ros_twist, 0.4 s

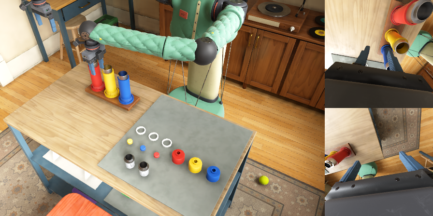R 781 -496 328, 0 0 -100, 0 -100 0, 110. L 818 -95 243, 0 -1 -100, -100 -9 0, 51. Base. Camera 1509 828 1080, -56 -43 -71, -60 80 -1

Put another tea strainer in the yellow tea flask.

right_twist: {linear: {x: 0.000, y: -0.001, z: 0.000}, angular: {x: 0.00, y: 0.00, z: 0.00}}
right_gripper: {position: 0.110}
left_twist: {linear: {x: 0.114, y: 0.198, z: -0.055}, angular: {x: 0.00, y: 0.00, z: 0.00}}
left_gripper: {position: 0.051}
cmd_vel: {linear: {x: 0.000, y: 0.000}, angular: {z: 0.000}}
